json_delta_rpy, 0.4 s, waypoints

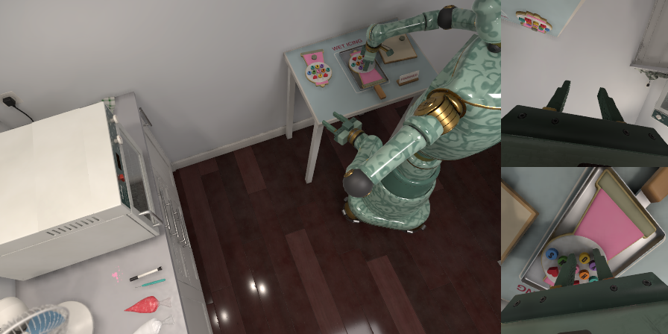R 463 -168 29, 0 0 -100, -40 92 0, 32. L 365 279 171, 97 -13 -19, 13 99 0, 52. Base. Camera 0 1020 1428, 34 -26 -91, -73 -68 -8

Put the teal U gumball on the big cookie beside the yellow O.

{"right": {"position": {"x": 11.0, "y": -38.3, "z": 24.6}, "rotation": {"roll": -0.1, "pitch": 0.1, "yaw": 0.0}}, "left": {"position": {"x": -0.4, "y": 0.3, "z": 0.2}, "rotation": {"roll": -0.2, "pitch": -0.7, "yaw": 0.2}}, "base": {"forward": 0.5, "left": 0.1, "turn_left": 0.1}}
